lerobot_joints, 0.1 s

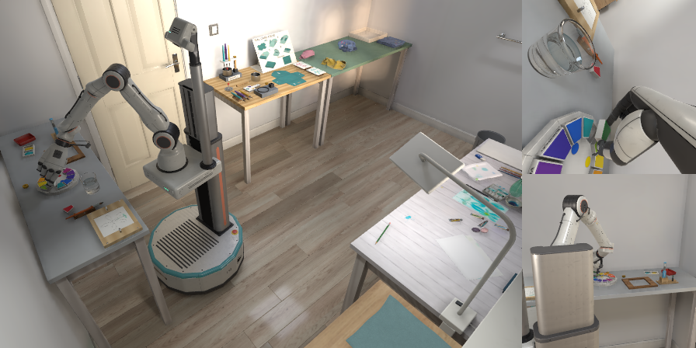R joints 50 22 113 -93 -55 27, 561 -340 70, 46 -33 -82, 62 78 3, 22, tips 22 36 176, 21 95 178, 9 64 89, -14 61 80, -31 59 72. Torso joints 508. Base. Camera 835 1329 1196, -58 -51 -64, -66 75 0
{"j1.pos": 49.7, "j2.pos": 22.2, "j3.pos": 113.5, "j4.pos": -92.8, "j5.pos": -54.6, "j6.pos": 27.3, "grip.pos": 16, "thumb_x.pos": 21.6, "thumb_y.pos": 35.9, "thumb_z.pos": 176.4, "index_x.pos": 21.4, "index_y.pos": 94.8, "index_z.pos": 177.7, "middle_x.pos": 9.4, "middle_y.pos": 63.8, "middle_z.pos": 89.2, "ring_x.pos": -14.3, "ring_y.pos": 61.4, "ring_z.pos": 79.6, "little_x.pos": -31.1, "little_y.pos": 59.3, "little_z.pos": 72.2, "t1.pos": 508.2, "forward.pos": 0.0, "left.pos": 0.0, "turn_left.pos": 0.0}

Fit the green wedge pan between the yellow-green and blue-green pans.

{"j1.pos": 49.9, "j2.pos": 23.2, "j3.pos": 113.6, "j4.pos": -90.8, "j5.pos": -54.9, "j6.pos": 25.0, "grip.pos": 5, "thumb_x.pos": 22.7, "thumb_y.pos": 47.3, "thumb_z.pos": 174.2, "index_x.pos": 23.0, "index_y.pos": 83.0, "index_z.pos": 174.9, "middle_x.pos": 9.4, "middle_y.pos": 63.5, "middle_z.pos": 89.1, "ring_x.pos": -14.6, "ring_y.pos": 61.1, "ring_z.pos": 79.7, "little_x.pos": -30.4, "little_y.pos": 58.9, "little_z.pos": 72.7, "t1.pos": 508.1, "forward.pos": 0.0, "left.pos": -0.1, "turn_left.pos": 0.0}
